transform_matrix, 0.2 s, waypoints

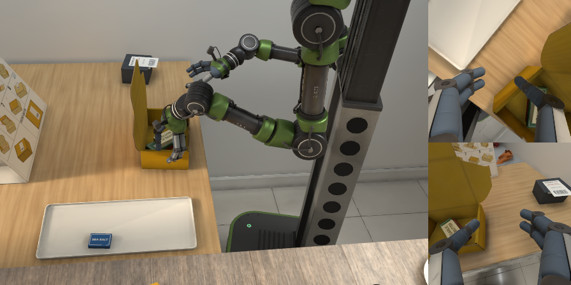R 438 -122 170, 88 7 -47, 8 -100 0, 69, tips 0 -44 145, 12 43 147, -12 43 147. L 455 240 124, 19 22 -96, 77 -64 1, 50, tips 0 34 146, 12 -33 147, -12 -33 146. Base. Camera 211 1328 1096, 7 -77 -64, -99 -13 5
right matrix: 0.468 0.081 0.880 0.438 0.037 -0.997 0.071 -0.122 0.883 -0.001 -0.470 0.170; gripper: 0.069; thumb: 0.000 -0.044 0.145; index: 0.012 0.043 0.147; middle: -0.012 0.043 0.147
left matrix: 0.614 0.765 0.193 0.455 0.734 -0.644 0.217 0.240 0.290 0.008 -0.957 0.124; gripper: 0.050; thumb: 0.000 0.034 0.146; index: 0.012 -0.033 0.147; middle: -0.012 -0.033 0.146
base: 0.000 0.000 0.000

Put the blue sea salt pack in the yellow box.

right matrix: 0.483 0.079 0.872 0.439 0.040 -0.997 0.068 -0.122 0.875 0.002 -0.484 0.170
left matrix: 0.605 0.773 0.189 0.458 0.739 -0.634 0.228 0.304 0.297 0.002 -0.955 0.123; gripper: 0.070; thumb: 0.000 0.047 0.146; index: 0.012 -0.046 0.147; middle: -0.012 -0.045 0.146
base: -0.001 -0.001 0.000
